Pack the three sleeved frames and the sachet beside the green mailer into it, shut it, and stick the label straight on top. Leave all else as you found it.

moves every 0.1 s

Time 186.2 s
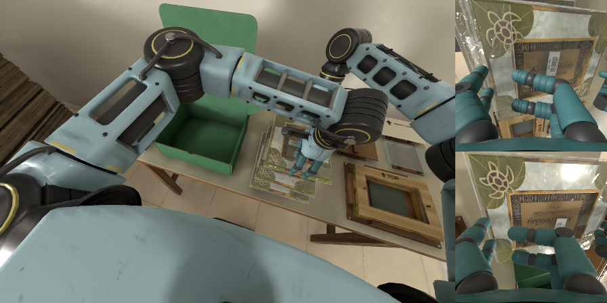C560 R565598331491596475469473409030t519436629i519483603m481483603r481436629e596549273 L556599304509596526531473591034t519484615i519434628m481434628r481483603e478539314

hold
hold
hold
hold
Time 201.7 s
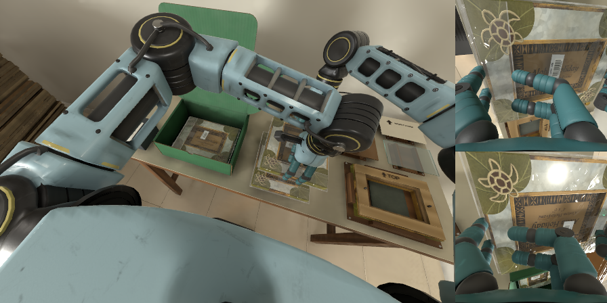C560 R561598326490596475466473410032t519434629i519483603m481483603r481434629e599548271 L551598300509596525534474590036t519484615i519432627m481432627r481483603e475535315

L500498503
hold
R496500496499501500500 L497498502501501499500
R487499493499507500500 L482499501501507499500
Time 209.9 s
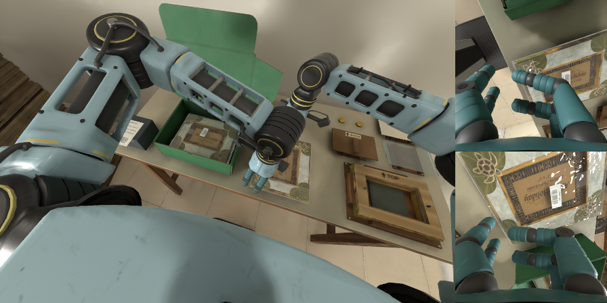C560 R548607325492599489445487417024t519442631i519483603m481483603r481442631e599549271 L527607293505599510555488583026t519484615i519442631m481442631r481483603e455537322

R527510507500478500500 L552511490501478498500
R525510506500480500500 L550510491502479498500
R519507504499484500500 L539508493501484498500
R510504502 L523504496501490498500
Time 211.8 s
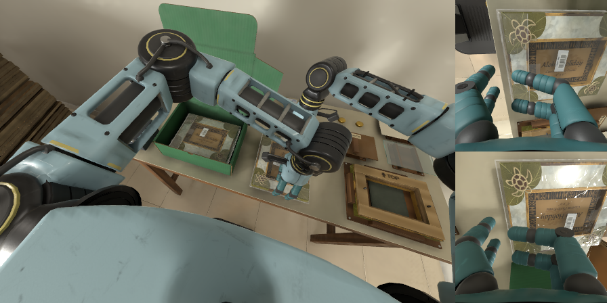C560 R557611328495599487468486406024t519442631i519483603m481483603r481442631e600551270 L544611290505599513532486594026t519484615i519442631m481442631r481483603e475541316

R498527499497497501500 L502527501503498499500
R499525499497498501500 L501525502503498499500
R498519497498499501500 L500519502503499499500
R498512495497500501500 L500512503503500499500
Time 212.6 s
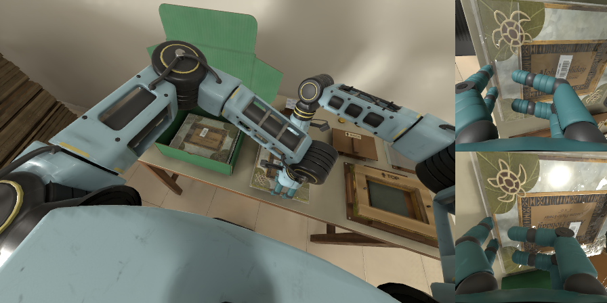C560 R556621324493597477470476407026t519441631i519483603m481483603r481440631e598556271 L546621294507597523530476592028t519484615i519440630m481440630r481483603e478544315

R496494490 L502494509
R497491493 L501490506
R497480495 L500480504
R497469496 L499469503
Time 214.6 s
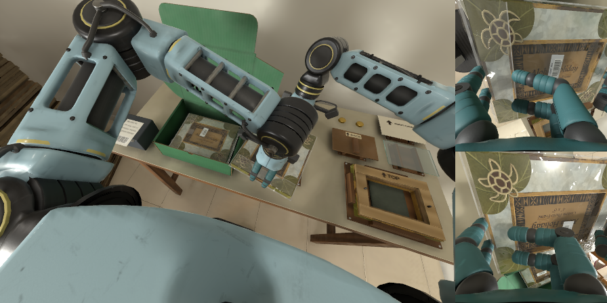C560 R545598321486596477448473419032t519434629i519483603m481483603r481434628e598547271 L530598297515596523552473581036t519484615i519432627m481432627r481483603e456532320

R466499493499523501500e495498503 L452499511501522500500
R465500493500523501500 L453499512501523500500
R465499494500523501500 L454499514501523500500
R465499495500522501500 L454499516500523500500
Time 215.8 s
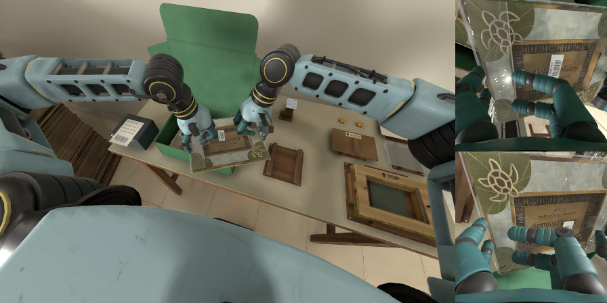C560 R511598323474596495405474485032t519434629i519483603m481483603r481434628e588545278 L483598318527596504595473515036t519484615i519432627m481432627r481483603e395542302

R465499511501523502500 L469499535500522500500
R465498514501523502500 L470498537500522499500
R465498517501523502500 L472498539500523499500
R466498519501522501500 L473499540501523499500
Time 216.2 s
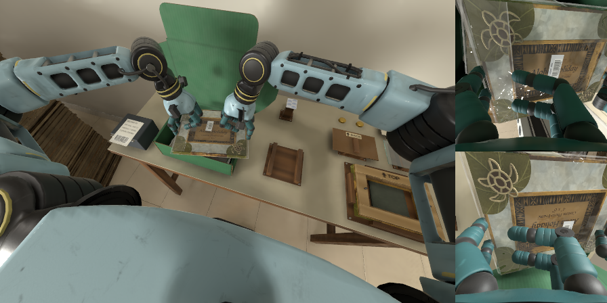C560 R502598327474596502404473508032t519434629i519483603m481483603r481434628e579543282 L474598330527596497596473492036t519484615i519432627m481431627r481483603e391544297

R467499520501521501500 L476499540501522500500
R470499519501520501500 L480499537501519500500
R479498513501514502500 L488499525501513500500
hold
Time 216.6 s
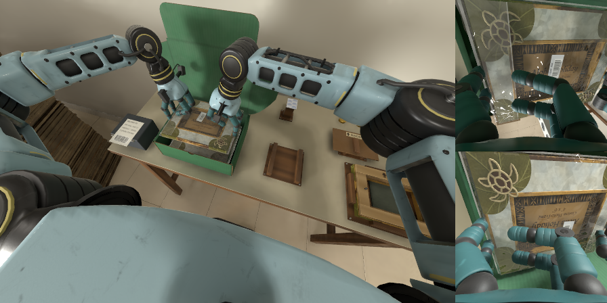C560 R492598334475596508409474531032t519434629i519483603m481483603r481434629e569543284 L465598343526596491591473470036t519484615i519432627m481432627r481483603e393544299

hold
R498498499 L504498498500501499500
hold
L503498498
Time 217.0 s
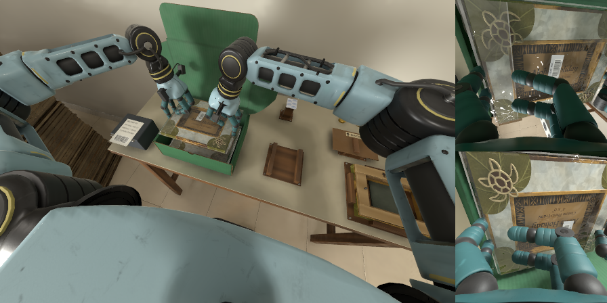C560 R492598335474596509409473531032t519434629i519483603m481483603r481434629e568543285 L465598344526596491591473469036t519484615i519432627m481432627r481483603e393544299

hold
R498500499 L503500497
R498509498 L504509496
R499520498 L504520496
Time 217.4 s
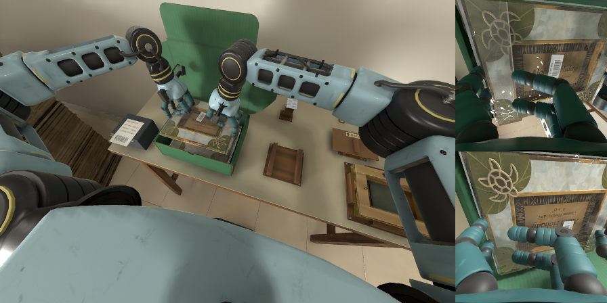C560 R492600335475596509409473531032t519434629i519483603m481483603r481434629e568543285 L465600344526596491591473469036t519484615i519432627m481432627r481483603e393545299

R498529498e496512502 L504529496
R498532499 L504532497
R498529499 L504530497
R498525498 L503525497
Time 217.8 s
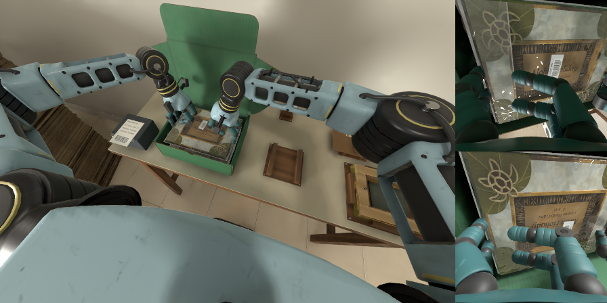C560 R492611334475596508409473531032t519434629i519483603m481483603r481434629e568548285 L465611344526596491591473469036t519484615i519432627m481432627r481483603e393547300

R498519499 L503519497
R498514498500500500500 L503514497501500501500
R500510499499500495500 L500511498502500506500
R502508498497500489500 L497509499504500511500
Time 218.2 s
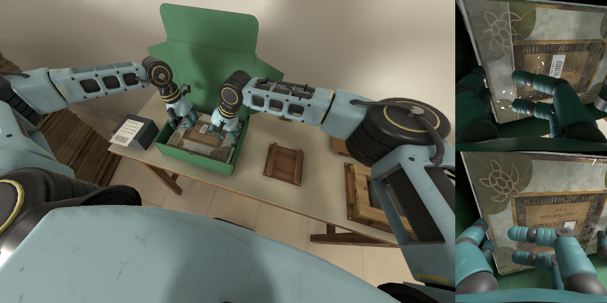C560 R492616334478597507408476532030t519436629i519483603m481483603r481436629e567551285 L465616344522597492592477468034t519484615i519434628m481434628r481483603e394548301

R503508497495500484500 L494508501506500515500
R504504497495500483500 L493504501506500516500e512494511
R504488497497500488500 L495488501504500512500
R503470498 L498470500
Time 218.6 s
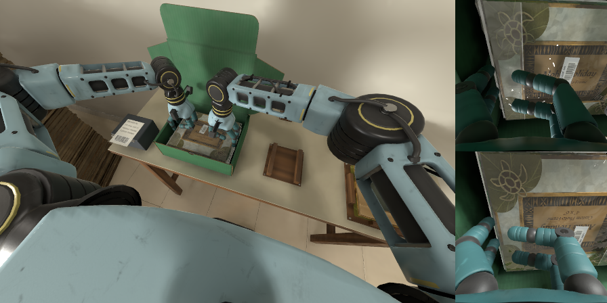C560 R494616334494600502406494532024t519442631i519483603m481483603r481442631e558550285 L462616345506600498594493468026t519484615i519442631m481442631r481483603e397547303

R502457498e498477500 L500457499
R501456498 L501456498
R500468498 L500469498
L500484499
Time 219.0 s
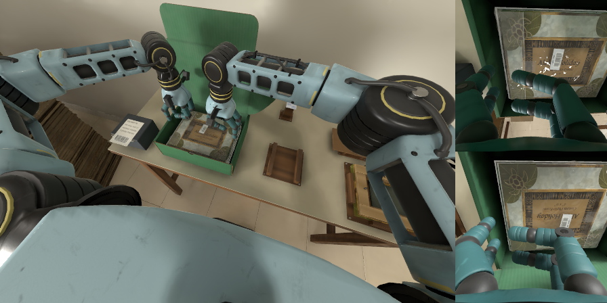C560 R494602334495600502406494532024t519442631i519483603m481483603r481442631e558542286 L462603345505600498594494468026t519484615i519442631m481442631r481483603e396543303

hold
hold
hold
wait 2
R502499499 L501499498
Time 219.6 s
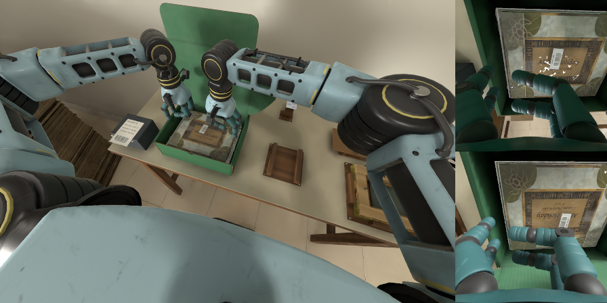C560 R494602334495600502406494532024t519442631i519483603m481483603r481442631e558542285 L462602345505600498594494468026t519484615i519442631m481442631r481483603e396543303

R503499498 L502499498
hold
hold
L501499498
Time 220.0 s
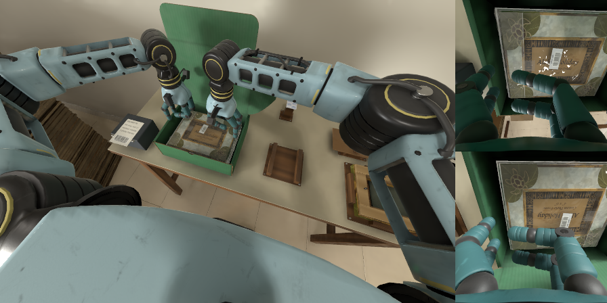C560 R495602333495600502406494532024t519442631i519483603m481483603r481442631e558542285 L463602345505600498594494468026t519484615i519442631m481442631r481483603e396543303

hold
hold
Re497507501
Re498519501
Re498532501
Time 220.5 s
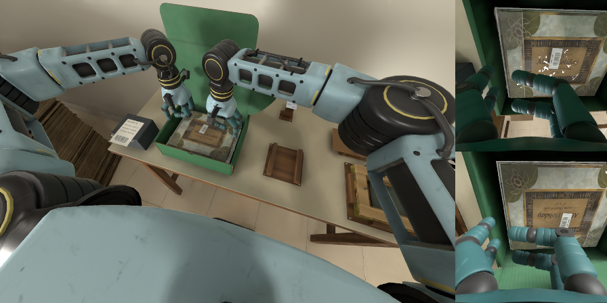C560 R495602333495600502406495532024t519442631i519483603m481483603r481442631e558542285 L463602344505600498594494468026t519484615i519442631m481442631r481483603e396543303

Re497538501
R500500499e494555499 Le501500500
Re492565498
R503501500
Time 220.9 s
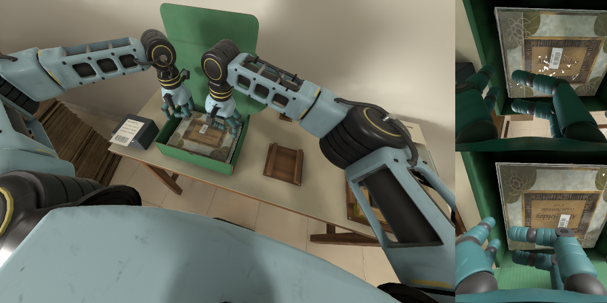C560 R494602333494600502405494532024t519442631i519483603m481483603r481442631e557554285 L463602344505600498594494468026t519484615i519442631m481442631r481483603e396543303

R504501500500502499500
hold
hold
hold
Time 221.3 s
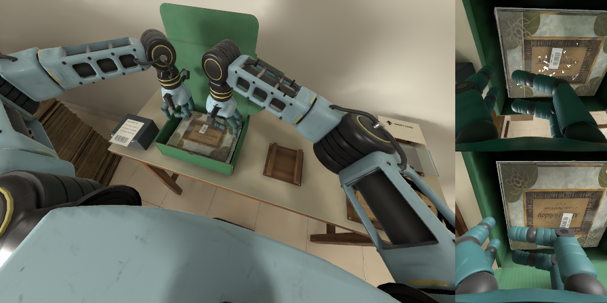C560 R495602333495600502406495533024t519442631i519483603m481483603r481442631e556559285 L463602344505600498594494468026t519484615i519442631m481442631r481483603e396543303

R503499498501499500500t500501500i500503505m500503505r500501500 L500499499t500503502i500502500m500502500r500503504
R513497495502494496500t500512500i500538529m500538529r500512500 L497498499t500535516i500513500m500513500r500538528
R525496491505488491500i500538528m500538528 L494496498t500536516r500538528
R534494488506484487500t500511500r500512500 L492495497i500512500m500512500
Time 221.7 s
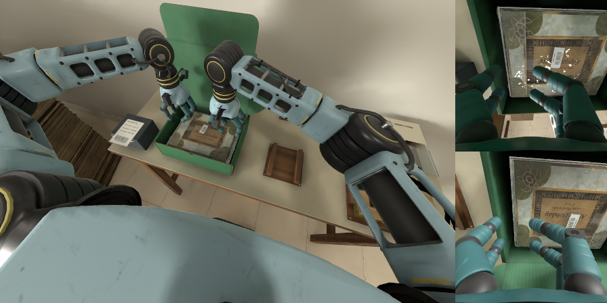C560 R500602332501600505403500525042t519453631i519511628m481511628r481452631e559558285 L461602344505600498594494468046t519514630i519452631m481452631r481511627e396543302

R538493486507482486500t500511500r500511500 L491495497i500512500m500512500
R539493486507482486500t500511500r500512500e530489498 L491495498i500512500m500512500
R539494487507482486500t500511500r500512500e531482497 L491496498i500512500m500512500
R539494487506482485500t500512500r500512500e532478495 L491495498i500512500m500512500
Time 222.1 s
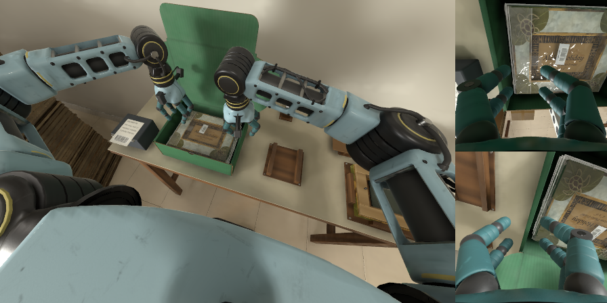C560 R511600328514598514401513507040t519464631i519520631m481520631r481463631e570555284 L458600344505600498594494468040t519520631i519464631m481464631r481520631e393544300

R539494487506482485500t500512500r500512500 L490495498i500512500m500512500e495499494
R539494487506482485500t500512500r500512500e530477492 L490495498i500512500m500512500e497500496
R539495489507482485500t500503499i500495499m500495499r500505499e528477490 L490495498t500495499i500506499m500506499r500492498e495499494
R539496492506482486500t500510497i500483494m500483494r500517495e528480489 L491496498t500501500i500504500m500504500r500501500e495501494
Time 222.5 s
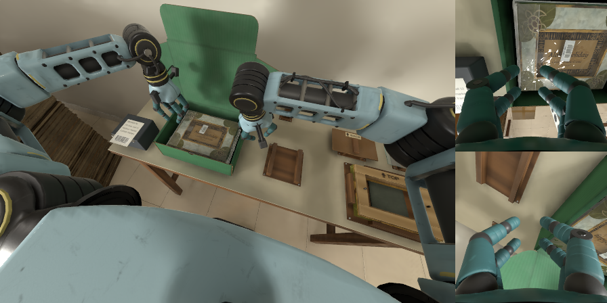C560 R524598325526593527405530487027t519477631i519520631m481520631r481475631e581548281 L455599344505600498594494468027t519520631i519476631m481476631r481520631e391544298

R538498495506482486500t500504499i500496499m500496499r500505499 L491495498t500501500i500503500m500503500r500501500e496499494
R537499498506483486500t500509498i500492497m500492497r500512497 L491495498e496500495
R536501501507482485500t500498502i500510503m500510503r500496502 L490495498
R535502505507482485500 L490495498
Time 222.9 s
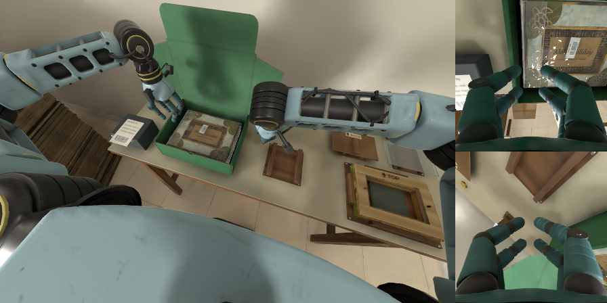C560 R539597325534584542419549469016t519482630i519514630m481514630r481484630e591543277 L451597344505600498594494468025t519520631i519479631m481479631r481520631e390544295

R534503509507482485500 L490496498
R533505514507483486500t500498500 L491496498
R532507518507483486500 L491495498
R531510523507482486500 L491495498
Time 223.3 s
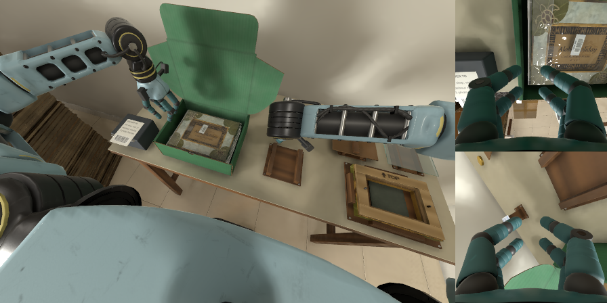C560 R549599329537575554434563459025t519479631i519520631m481520631r481479631e598541272 L448596344505600498594494468025t519520631i519479631m481479631r481520631e388545293

R530513528507482486500e515505489 L490495497
R529515534508482486500 L490495497
R528517539508482486500 L491495498
R528518542508482486500 L491495498
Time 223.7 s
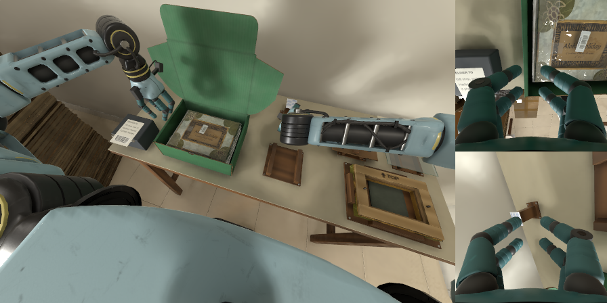C560 R560605343536562570458577452025t519479631i519521631m481520631r481479631e602543268 L444595343505600498594494468025t519520631i519479631m481479631r481520631e386545291

R527519543507482486500 L491495498
R526518542507482487500 L491495498
R523516537506484488500 L492496498
R516510524505489492500 L494497498
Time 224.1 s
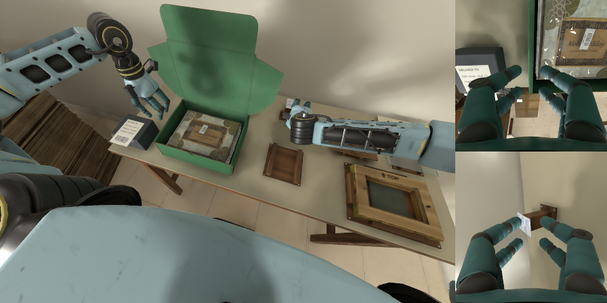C560 R569611357529552580481585452025t519479631i519521631m481521631r481479631e603546268 L440594343505600498594494468025t519520631i519479631m481479631r481520631e385546289

R508505511
hold
hold
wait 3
R500499500
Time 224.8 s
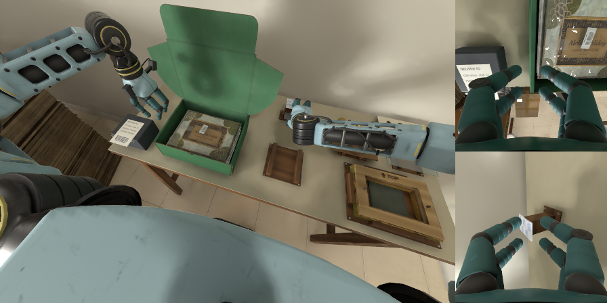C560 R570612359528550582484587453025t519479631i519521631m481521631r481479631e603547267 L440594343505600498594494468025t519520631i519479631m481479631r481520631e385546288

hold
hold
hold
R502504505
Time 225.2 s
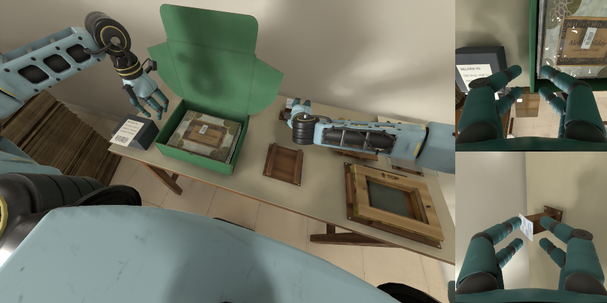C560 R570612359528550582484587453025t519479631i519521631m481521631r481479631e603547268 L440594343505600498594494468025t519520631i519479631m481479631r481520631e385546288

R504509510
R505511514
R505509514
R505505513
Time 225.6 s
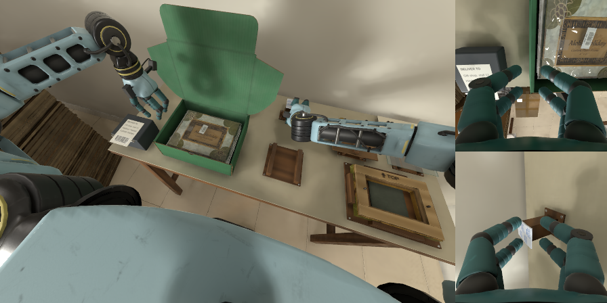C560 R571615364528550582484587453025t519479631i519521631m481521631r481479631e601550269 L440594343505600498594494468025t519520631i519479631m481479631r481520631e385546288

R505503511
R504501507
hold
R501499500
